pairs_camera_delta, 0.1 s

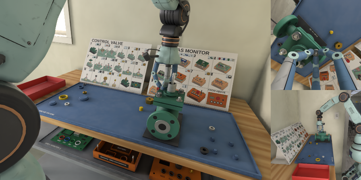R 109 -19 587, -7 91 41, 7 -40 91, 13, tips 0 -15 146, 13 8 146, -11 7 146. Base. Camera 1238, 6 -91 -41

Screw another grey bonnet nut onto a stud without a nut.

position x=+0 y=-1 z=+0 rotation rx=-1.1 ry=+15.9 rz=+7.2 grip=-12 thumb thumb_x=+0 thumb_y=+7 thumb_z=-3 index index_x=-8 index_y=-5 index_z=-5 middle middle_x=+8 middle_y=-5 middle_z=-5
